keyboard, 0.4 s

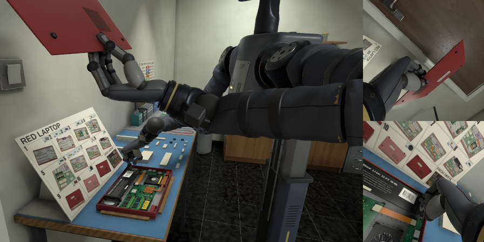R -200 483 876, 0 100 0, -98 1 20, 0, tips 21 44 81, 17 48 124, 6 44 74, -10 40 67, -22 39 60. L -137 -11 392, -50 -86 9, 86 -50 6, 0, tips 15 -41 124, 21 -53 125, 4 -51 125, -12 -48 119, -28 -53 108. Base. Camera 522, 1 29 96, 100 -4 0

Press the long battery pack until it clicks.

R> a1 r3 w1 index 1 -1 -1
